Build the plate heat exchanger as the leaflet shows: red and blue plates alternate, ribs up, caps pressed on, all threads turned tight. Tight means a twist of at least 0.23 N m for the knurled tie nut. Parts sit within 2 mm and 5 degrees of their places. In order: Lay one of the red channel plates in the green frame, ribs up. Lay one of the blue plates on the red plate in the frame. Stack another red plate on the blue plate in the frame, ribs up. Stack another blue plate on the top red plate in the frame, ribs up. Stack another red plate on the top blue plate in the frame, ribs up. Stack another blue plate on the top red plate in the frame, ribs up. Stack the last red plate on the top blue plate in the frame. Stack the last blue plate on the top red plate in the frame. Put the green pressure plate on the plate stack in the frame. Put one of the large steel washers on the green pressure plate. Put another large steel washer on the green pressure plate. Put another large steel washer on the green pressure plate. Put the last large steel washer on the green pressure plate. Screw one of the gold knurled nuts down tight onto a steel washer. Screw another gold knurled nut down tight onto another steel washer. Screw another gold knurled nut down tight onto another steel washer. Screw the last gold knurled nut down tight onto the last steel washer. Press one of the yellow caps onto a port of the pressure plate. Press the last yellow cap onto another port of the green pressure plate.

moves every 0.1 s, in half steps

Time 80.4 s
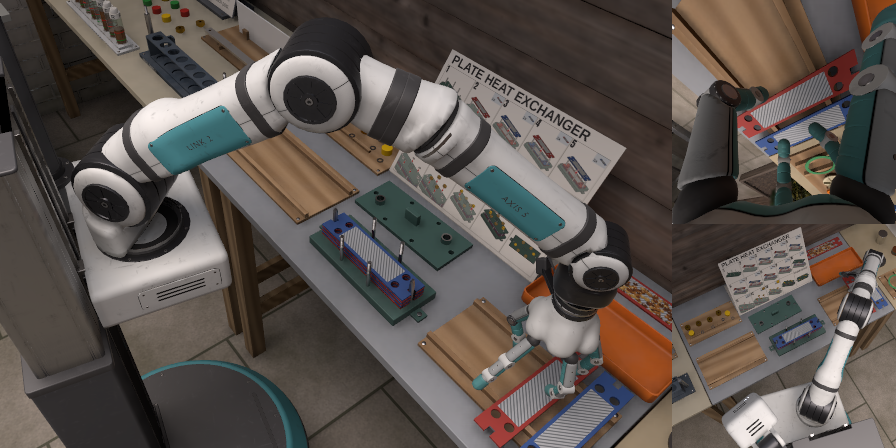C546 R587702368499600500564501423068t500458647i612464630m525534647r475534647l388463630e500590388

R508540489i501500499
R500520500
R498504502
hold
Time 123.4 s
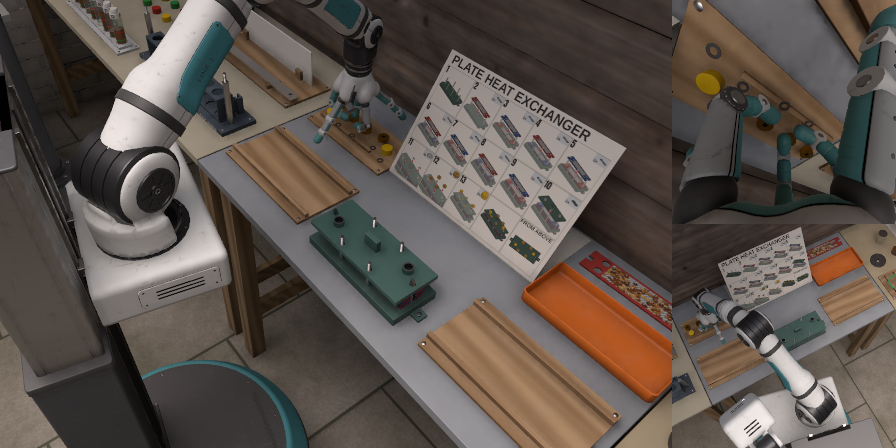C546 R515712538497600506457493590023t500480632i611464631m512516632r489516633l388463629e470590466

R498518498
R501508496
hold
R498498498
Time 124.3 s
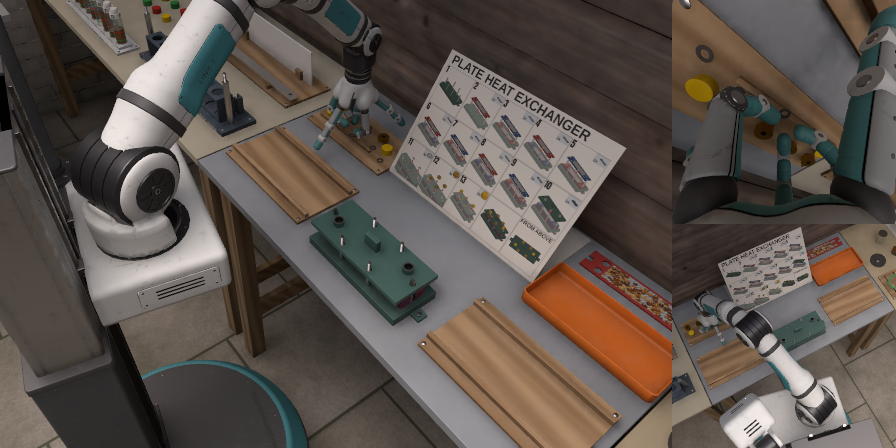C546 R515716538497600506457493590023t500480632i611464631m512516632r489516633l388463629e471592467

R496524497
R496518497
R498510498
R498502498
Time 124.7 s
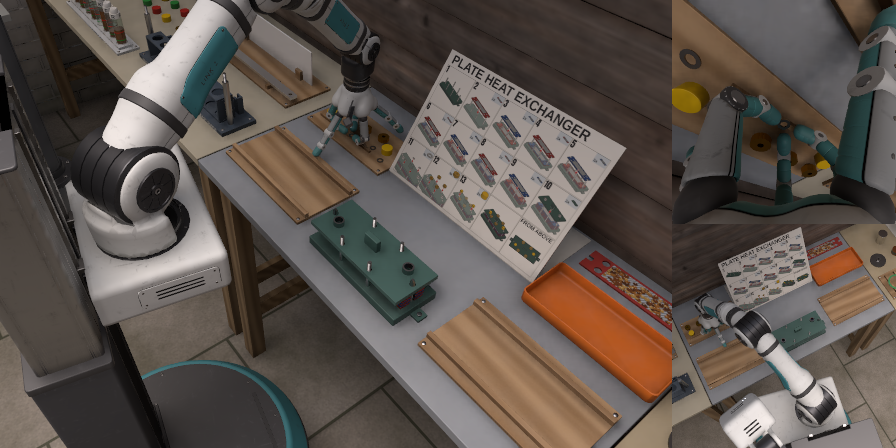C546 R515720538497600506457493590023t500481632i611464631m512516632r489516633l388463629e471594468

hold
Rt500500501i502499498m499499500r501499500
Rt500504501m497496500r503496500
hold
Rm497496500r503496500
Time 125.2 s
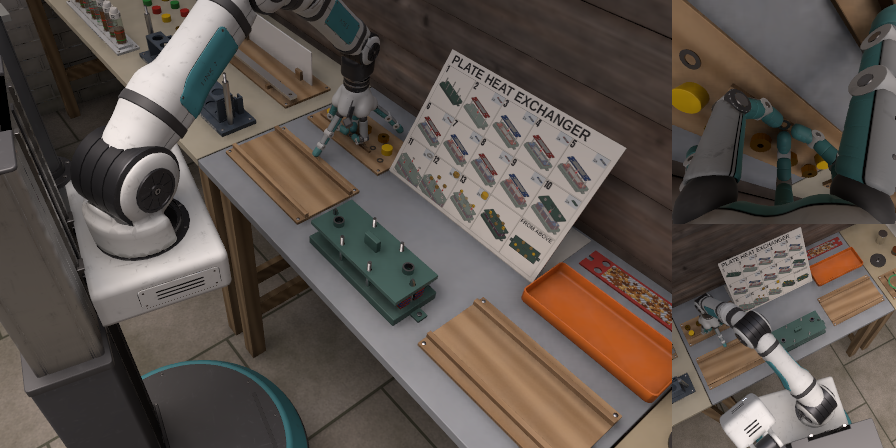C546 R514721538497600506457493590015t500485631i611464631m509513633r491513633l388463629e471594468

Rt500503501m497496500r503496500
Rt500503501m497496500r503496500
Rt500504501m497496500r503496500
Rt500499500m499499499r501499499
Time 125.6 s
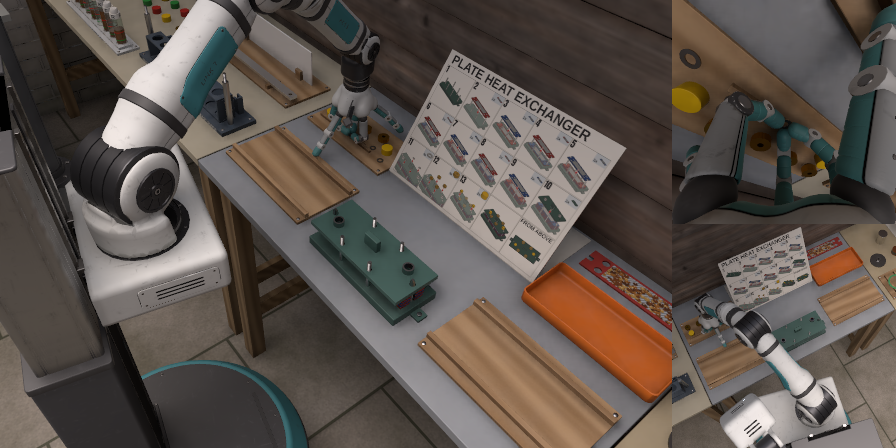C546 R514720538497600506457493590009t500487633i612464630m508510634r493510634l388463629e471594468

Rt500501498i500499500m498498497r502498497l501501501
Rt500502498i497501502l503501503
Rt500502499i495501504l504502504
Ri495502504l505502504
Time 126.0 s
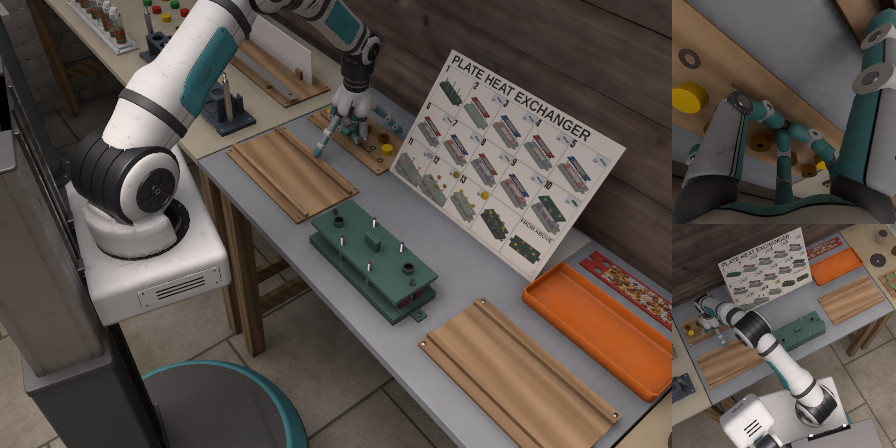C546 R514721538497600506457493590010t500487631i608465633m508510633r493510633l390464632e471594468

Ri494502505l506502505
Ri494502505l506502505
Ri494502505
R498498498i496501503l505502504
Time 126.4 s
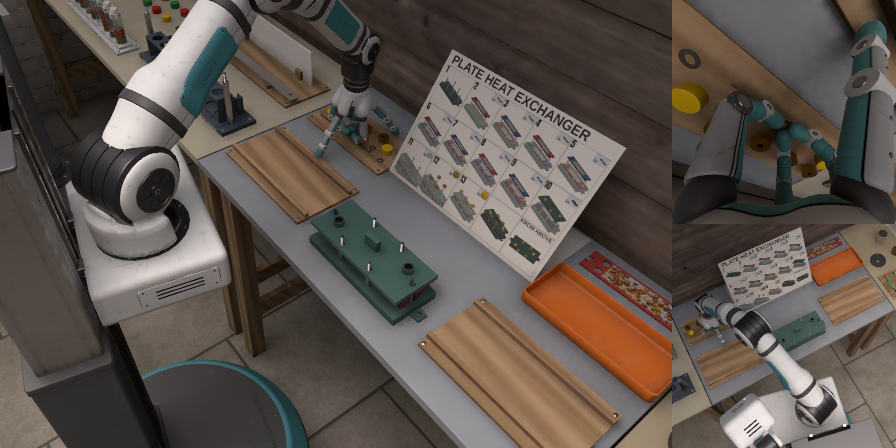C546 R514721538497600506457493590010t500487631i602467638m508510633r493510633l396466637e471594468

R498482498i499500500l506502504
R498464498i501500499
R499444492500498500500i500500499l504501502
R499432484i497501502
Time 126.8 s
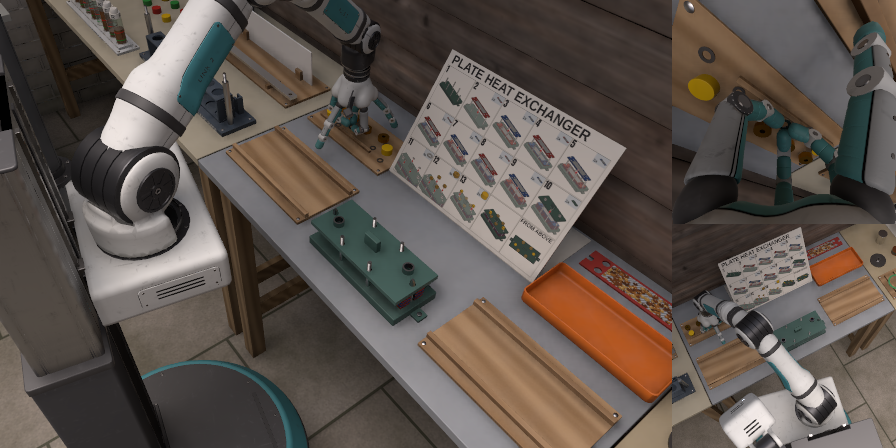C546 R514712537497600506456493590010t500487632i601467638m508510633r493510633l402468640e470590466

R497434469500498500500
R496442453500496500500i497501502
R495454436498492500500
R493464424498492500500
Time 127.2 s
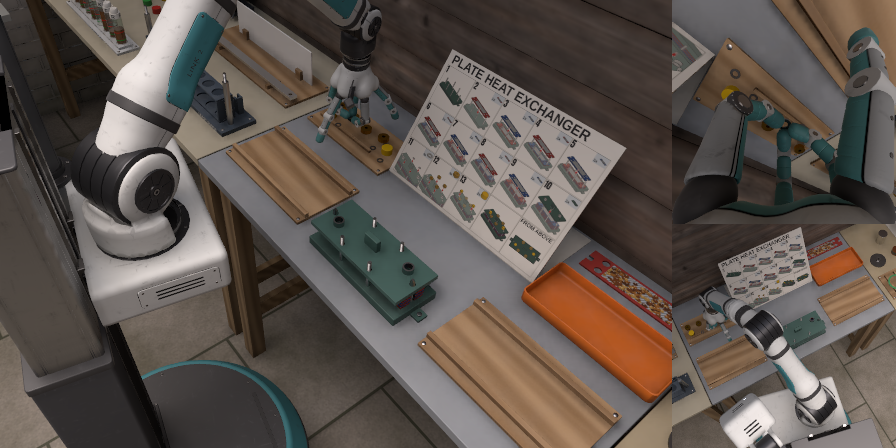C546 R513701526497600506452494588010t500487632i598468641m508510633r493510633l403468640e466579457

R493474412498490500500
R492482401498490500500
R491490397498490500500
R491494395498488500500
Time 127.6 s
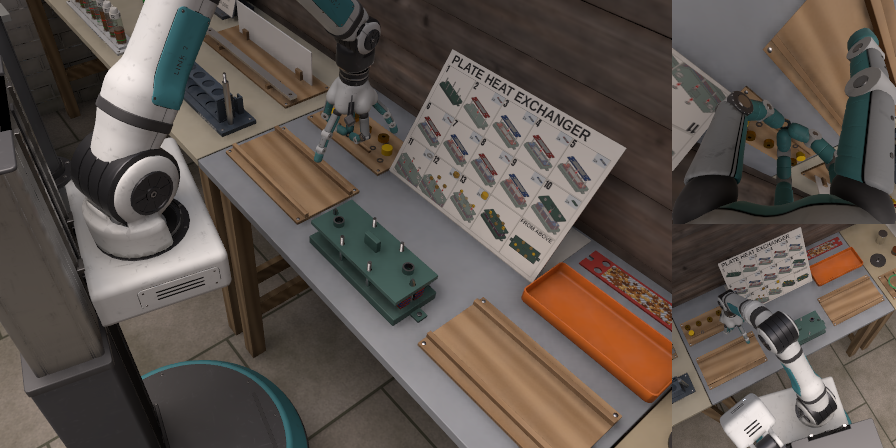C546 R512698505498600505446494584009t500487632i597468641m508510632r493510632l403468640e463569445

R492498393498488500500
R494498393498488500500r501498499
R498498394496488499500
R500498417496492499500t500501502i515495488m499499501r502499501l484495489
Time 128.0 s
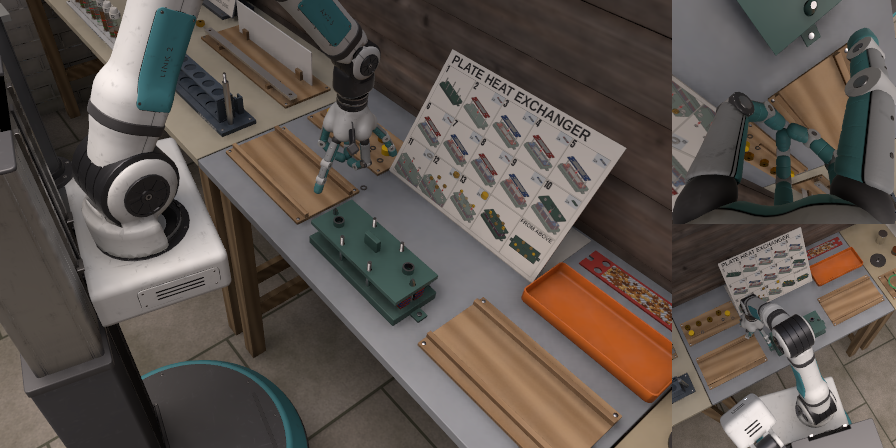C546 R511697482498600504438496579006t500488631i598468641m507509631r493508632l402468640e459562434

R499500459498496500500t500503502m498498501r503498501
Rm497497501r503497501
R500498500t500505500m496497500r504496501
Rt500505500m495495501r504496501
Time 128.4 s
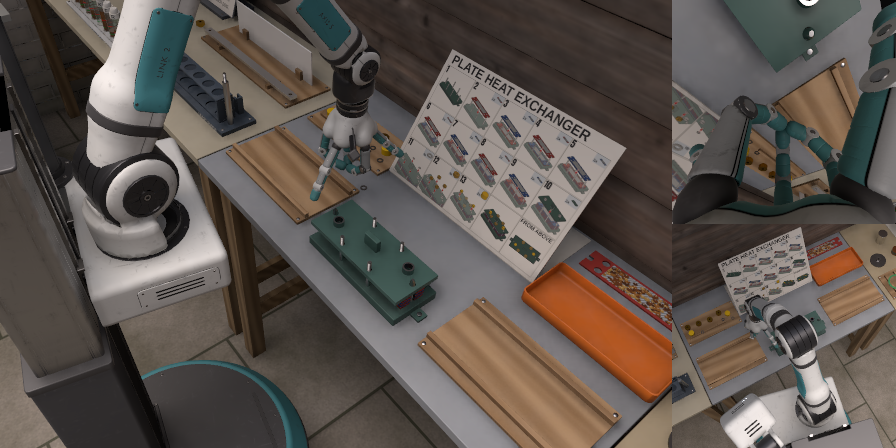C546 R511698480498600503437496578001t500492633i612463629m507506634r494506635l389464631e459561431

Rt500502499i501500500m497499498r503498498
Rt500501498i500500501m497499497r503499496
R498496498t500497498m500503496r501502496
R498492498t500491499i499500501m503507498r497508498
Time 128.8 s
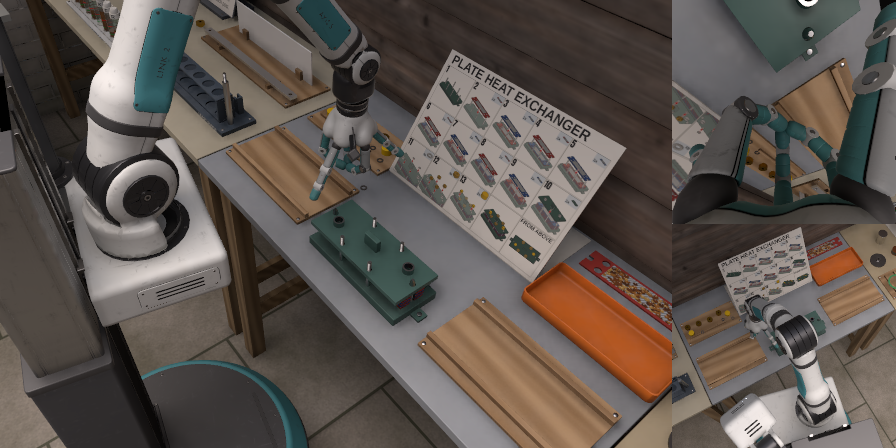C546 R510697480498600503437496578002t500492632i612463630m507507633r494506633l389464631e459561431

R498484498t500488501m505510500r495511500
R500480498t500490501r495509500
hold
R499496496m501502500
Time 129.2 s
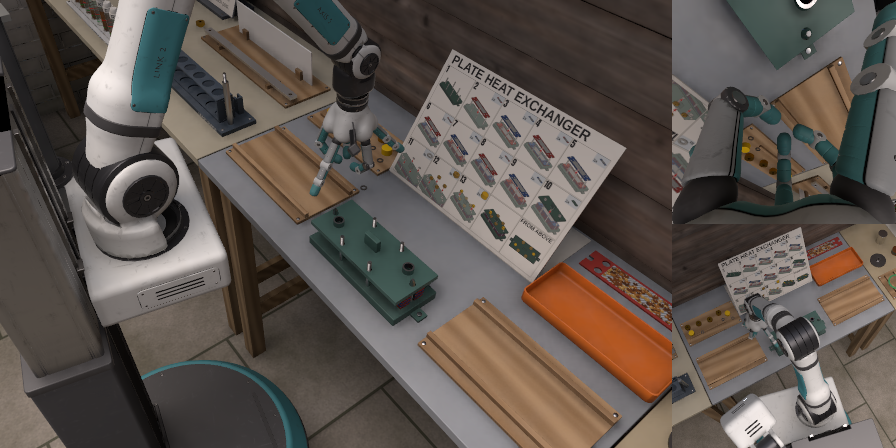C546 R511695480498600503438496578023t500480633i612463630m511516633r489516633l389464631e457560430

hold
hold
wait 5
R500500512
R501504529
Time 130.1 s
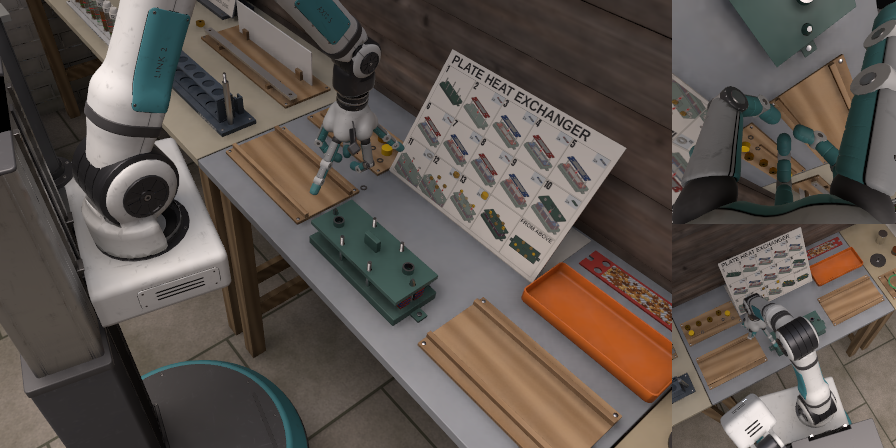C546 R511695481498600503438496578023t500480633i612463630m511516633r489516633l389464631e457561431

R500510547
R500512561
R501514567
R501512565
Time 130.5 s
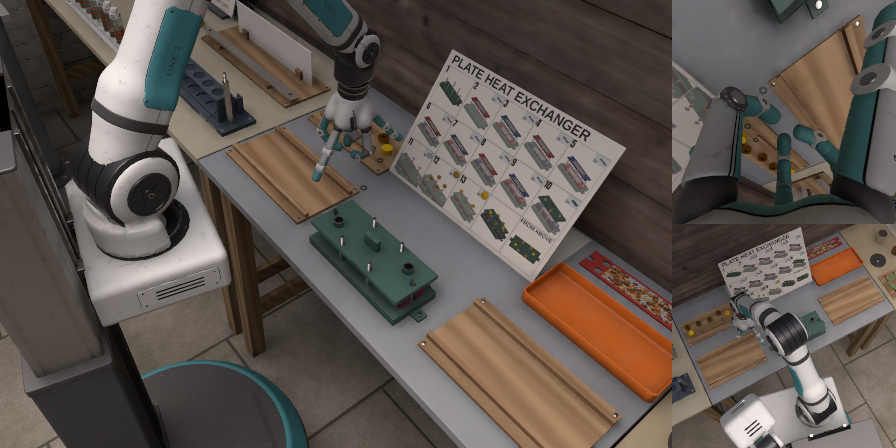C546 R511698496498600502438497578023t500480633i612463630m511516633r489516633l389464631e461565439

R500508551
R501506533
R502502514
R500498502
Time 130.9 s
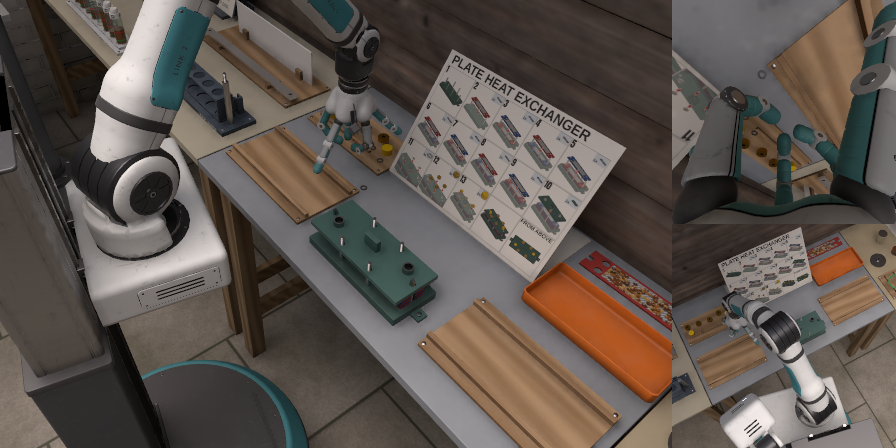C546 R511700502497600502438496578023t500480633i612463630m511516633r489516633l389464631e463568444

hold
R498498498
R498496498t500499500m501501500r499501500
R499486496502496500500t500495500m503504500r497504500
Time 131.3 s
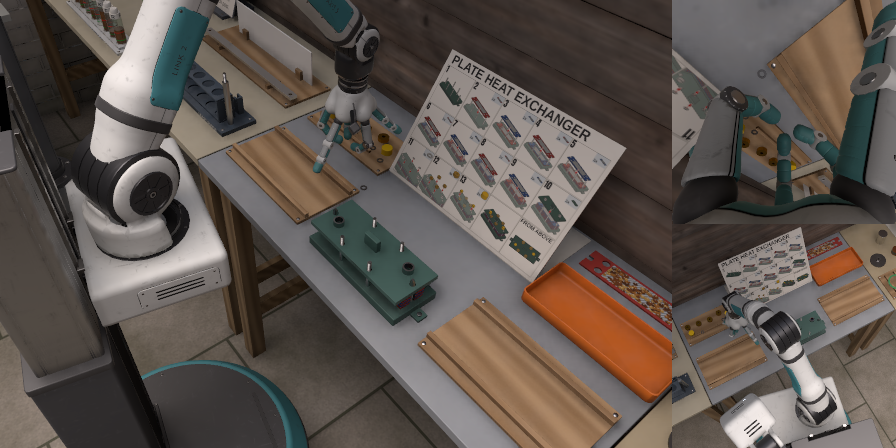C546 R511699502497600503437496578024t500480633i612463630m512516633r488516633l389464631e463568444

R499478494502490500500t500492500m505507500r495507500
R499482492502482502500t500489500m507509500r494509500
R502490490503474505500t500489504m507510504r493509504
R502494490505470505500t500489507m507510508r493510508
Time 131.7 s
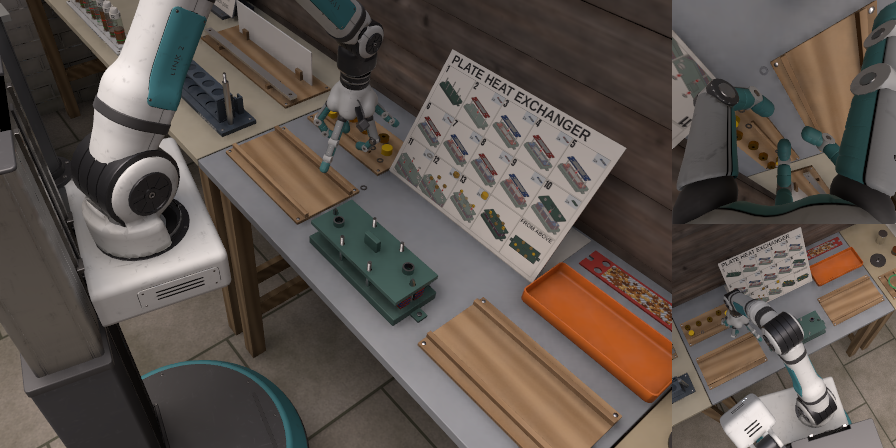C546 R511696501495600505426493567048t500467635i612463630m519526634r481526634l389464631e462567442

R500496488505468505500t500490510m507509510r493509510
R500498488503466505500t500491510m506508510r494508510
R500498488503466505500m504505507r496505507
R500498488503466507500
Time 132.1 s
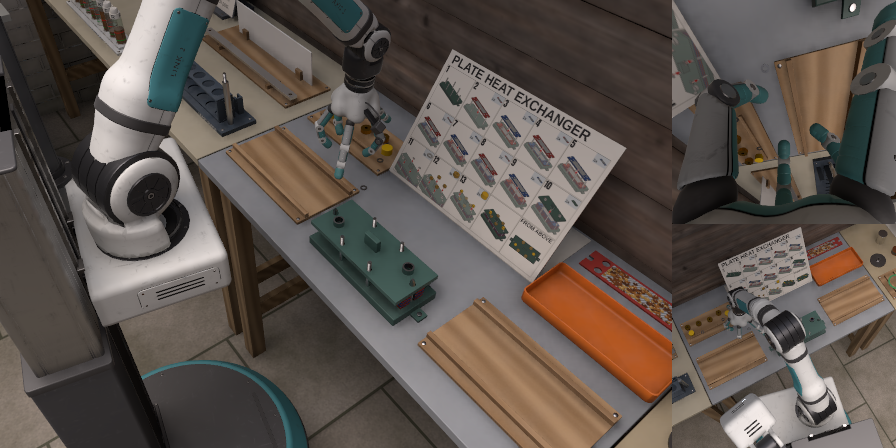C546 R511696499490599505412488545071t500457646i612463630m526535646r474535646l389464631e463567440

R500498488503466507500
R500498488503466507500
R500500488503466507500t500499500
R500500488501466506500
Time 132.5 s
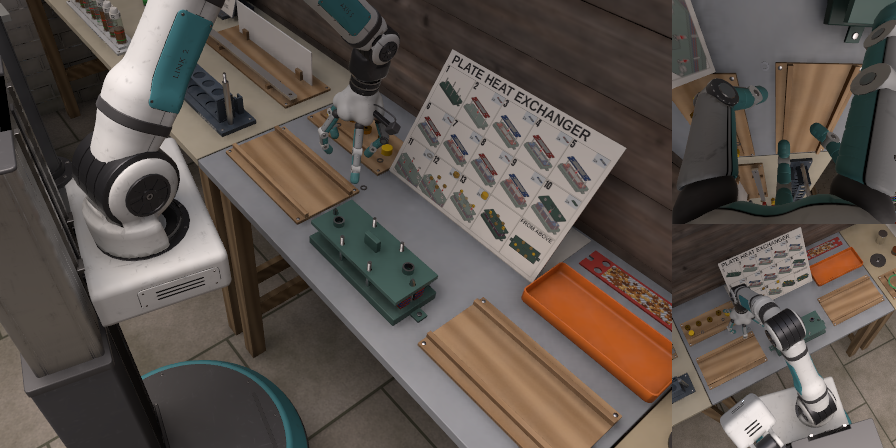C546 R511696497483599504404483520072t500456646i612463630m526536647r474536647l389464631e465568440

R500498488501466506500
R500500488501466506500
R500504488501466506500
R502512490501466506500
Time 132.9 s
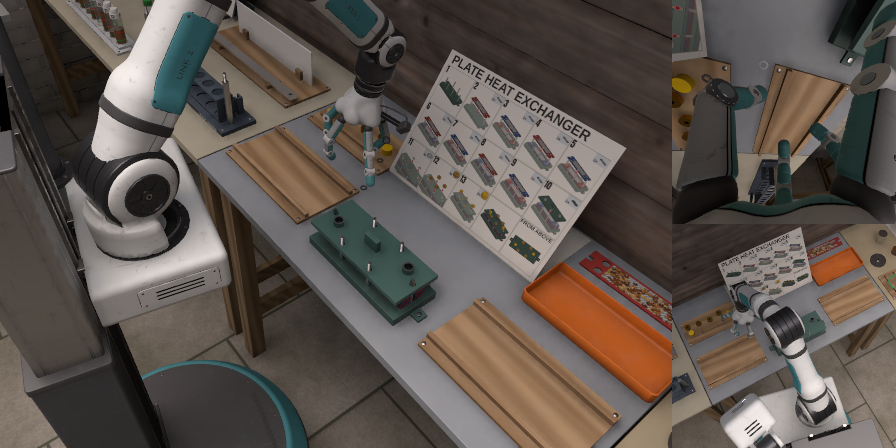C546 R511697494478598499403478494072t500456647i612463630m526536647r474536647l389464631e468569442

R502522490499468506500
R500542490499472504500
R500558490499476504500
R499554494500486502500
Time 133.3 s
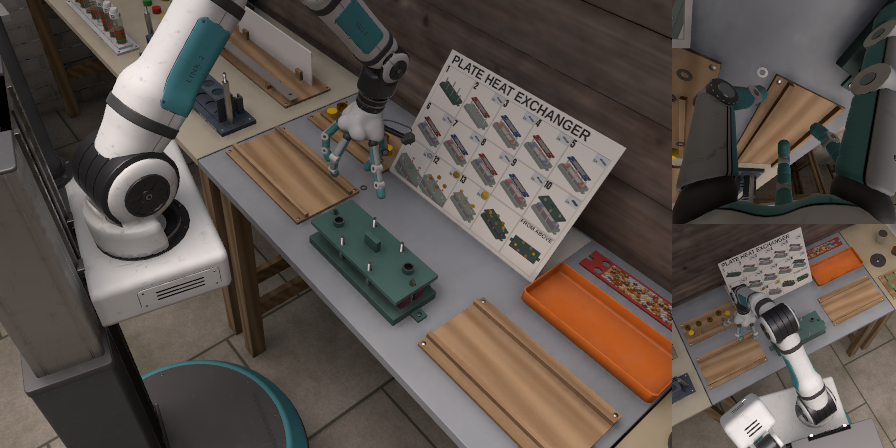C546 R512707493475597493407474475072t500456647i612463630m526536647r474536647l389464631e473575446

R499538496500496500500
R498518498500498500500
R498504498
hold
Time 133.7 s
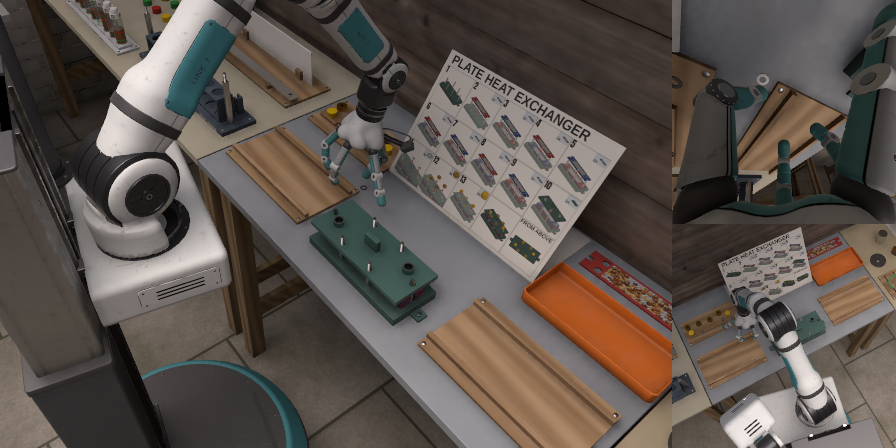C546 R512711493475597493407474473072t500456647i612463630m526536647r474536647l389464631e475578448

hold
hold
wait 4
R497508495
R495518495
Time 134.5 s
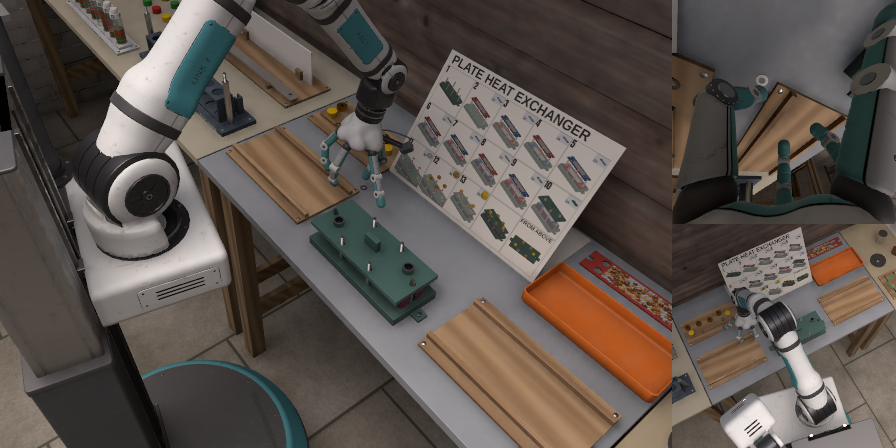C546 R511712492475597493407474474072t500456647i612463630m526536647r474536647l389464631e475578448

R495526495
R496526497
R496520497
R498512498
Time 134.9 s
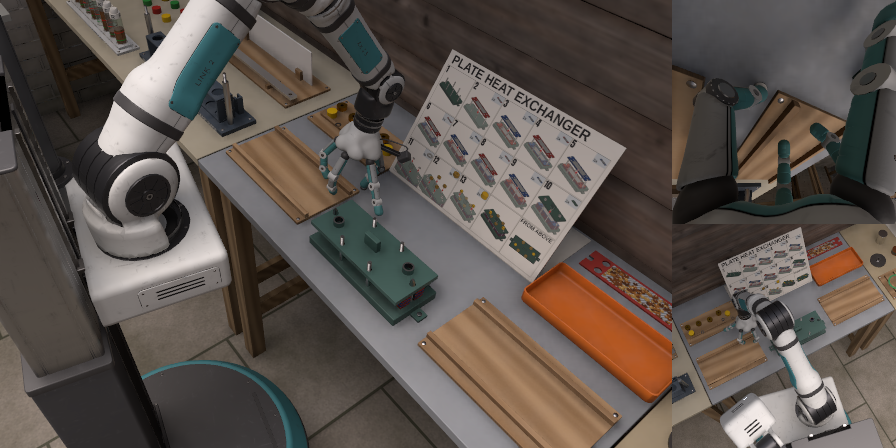C546 R511718492475597493407474474072t500457646i612463630m526536647r474536647l389464631e477580450

R503506496
R509506495
R517504495
R525502494t500496502
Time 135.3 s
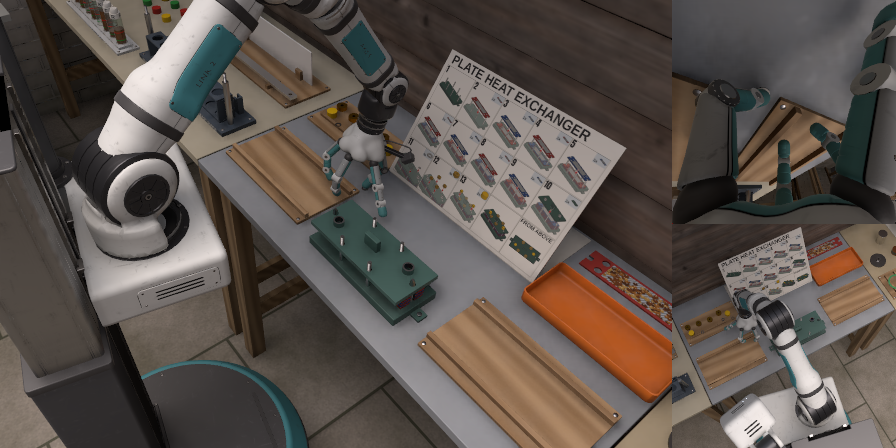C546 R513718492476597493407475473069t500461645i612463630m526536647r474536647l389464631e478582450

R531502495t500494502
R529500495t500493502
R525498496500502500500t500491502
R519494497t500490503r501492499
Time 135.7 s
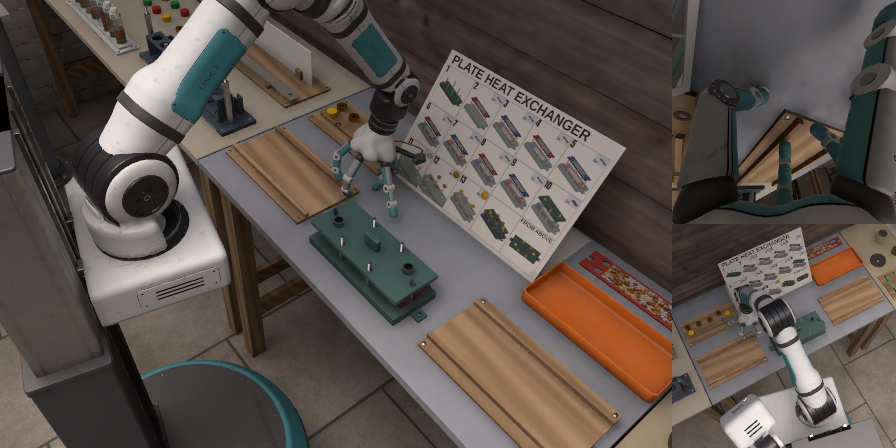C546 R519718492475597494407475474072t500458646i612463630m526536647r474538647l389464631e480583450

R509488495t500491502
R503482496r500499500
R498486498t500498500
Rt500504499
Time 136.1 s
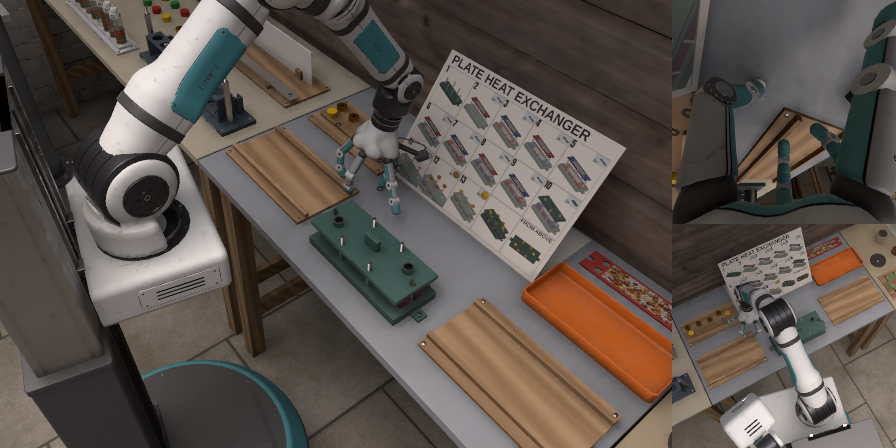C546 R520716491475597493407474474075t500451648i612463630m526536647r474535647l389464631e480582449

Rt500505499
hold
R500494498
R500480498
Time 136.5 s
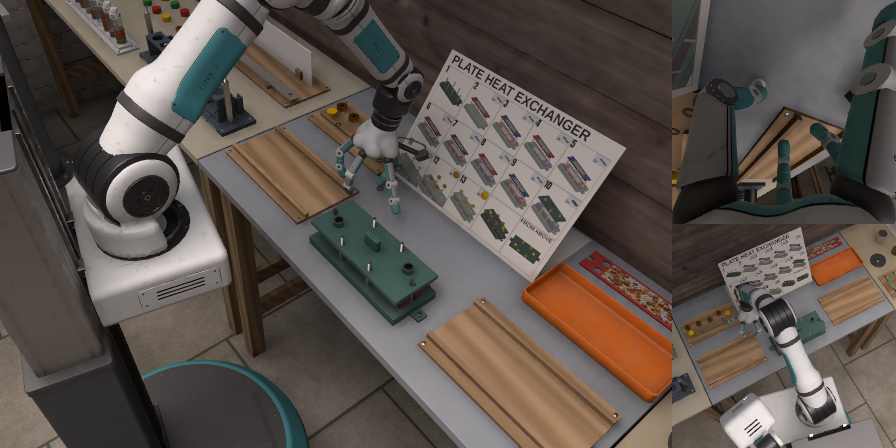C546 R520715491475597493407474474072t500455647i612463630m526536647r474535647l389464631e480582449

R500462498500502500500
R499440496500510500500
R501428496500520498500
R503438496500528498500
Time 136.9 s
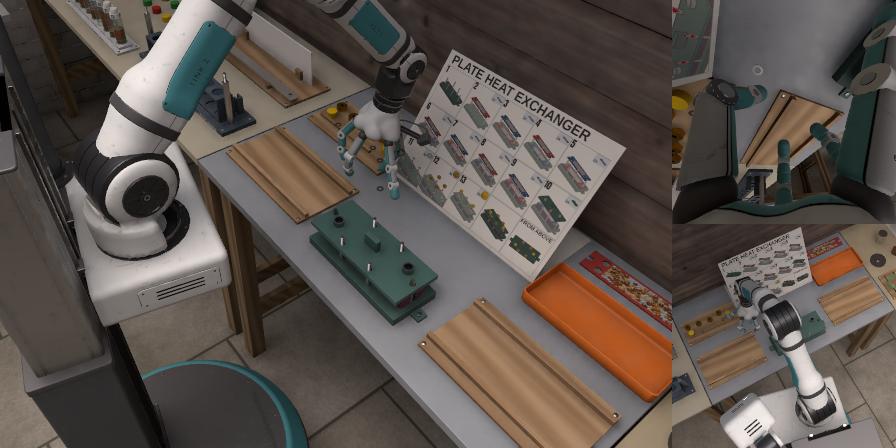C546 R520702491476597496404476484072t500456647i612463630m526536647r474535647l389464631e476576445

R504458499500534498500t500502498m499499498r501499498
R504474499501536496500t500506494m497496494r503496494
R502484498501536496500t500509490m495493490r505493490
R502490498500536498500t500510488m494492488r506492488
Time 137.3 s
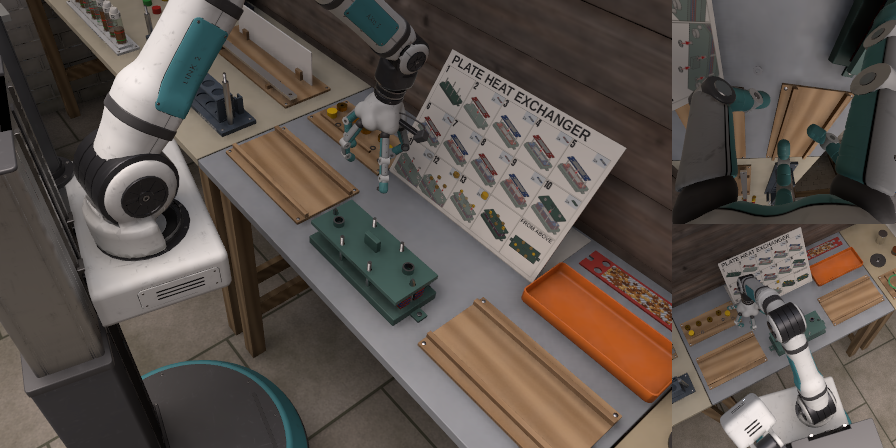C546 R521697492478598503403478511058t500463639i612463630m522530639r478530640l389464631e473572441

R504496499500536498500t500510491m494492491r506492491
R504498499499536496500t500509495m494492495r506492495
R502498498499536496500m494491498r506491498
R502498498501534496500m497496500r504495500
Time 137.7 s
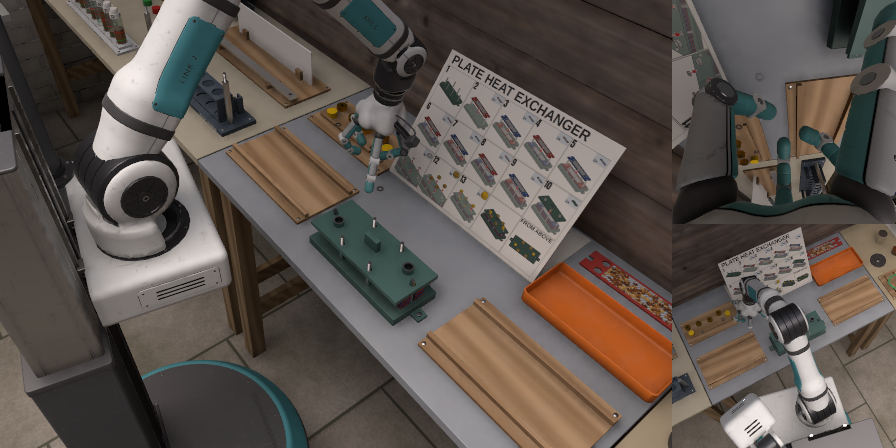C546 R522697492482598508409480537035t500473633i612463630m515520632r485520633l389464631e472570439

R502498498500534498500t500502500m497496500r503496500
R502498498498536498500t500504500m497496500r503497500
R502498498498536498500t500506500
R502498498498534498500
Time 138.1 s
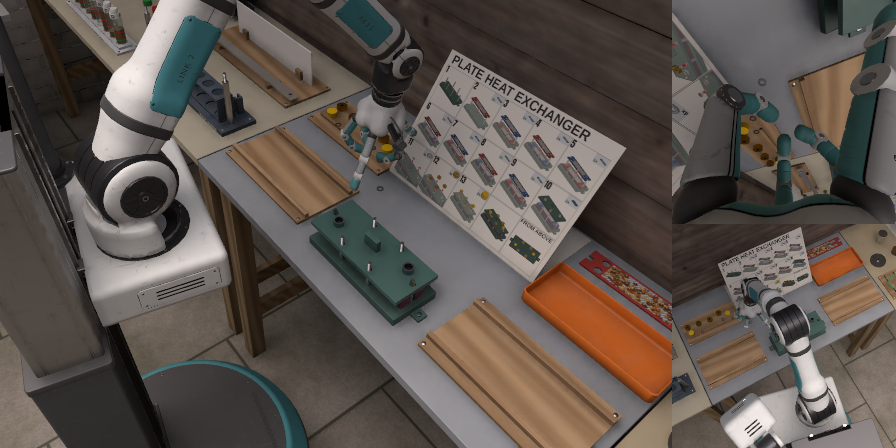C546 R523697492486598511423482561026t500478632i612463630m512516633r488517633l389464631e470569438

R502498498498536498500t500501499m499499499r501498499
R502498498496536497500t500501498i498501502m498498498r502497498l501500501
R504498499496534497500t500499500i500500499m500499500r500499500l498499498
R504498499498534498500t500502499i499501501m499498499r501499499l500500499
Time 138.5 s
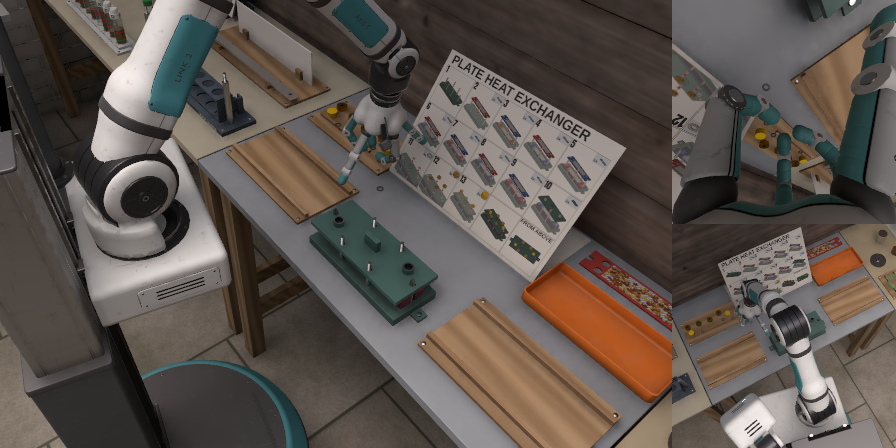C546 R524697493491599512442485580023t500479631i611464631m511515632r489515632l389464631e469568437

R502496498498536498500t500502500i497501503l502501502
R502496500496536497500i494502505r501499499l505502504
R502498500496536497500t500500501i502500498m501502501r499501501l496499496
R504500499498536498500l495498496
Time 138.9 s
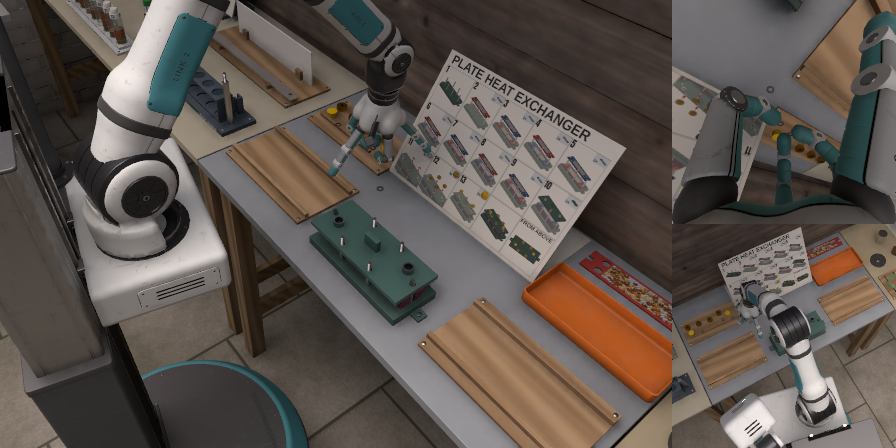C546 R525697493496599511466488593021t500481631i609465633m511515631r489515632l391465632e468567437

R504498499498536500500
R502498498496534499500t500500501
R502498498496534499500
R502498498498536500500
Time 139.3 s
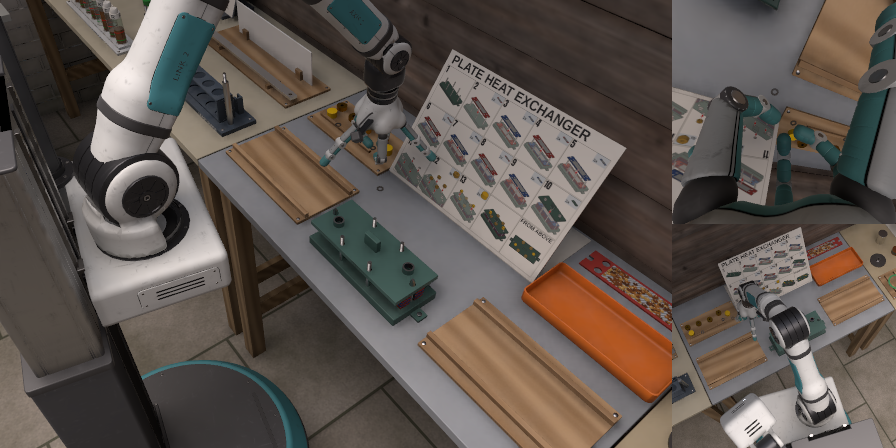C546 R526697493499600509492490599023t500480633i613464629m512516632r489516632l388463630e467567438

R504498501498536500500
R504498501496536499500
R502498498496534499500
R502498498498534502500
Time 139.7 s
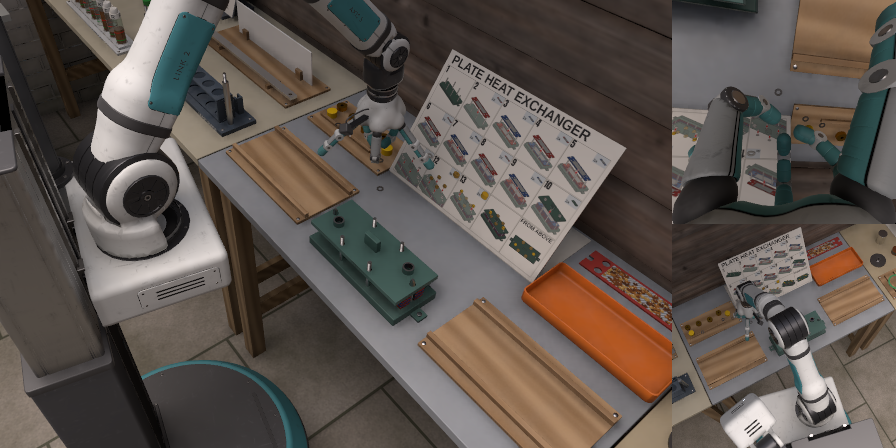C546 R527697493502600507519493598023t500480633i613464629m512516632r489516632l388464630e467568438

R504498499498536502500
R504498499496536501500
R502498498496536501500
R502500500498536502500
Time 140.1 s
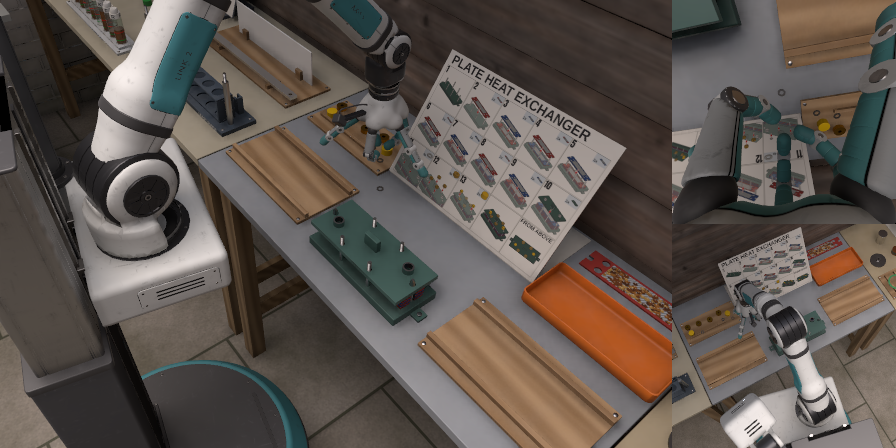C546 R528697494502600504546496589023t500480633i613464629m512516632r489516632l388464630e468569440

R504502501498536502500
R504506499498534502500
R504514499498534502500
R504528499498536502500
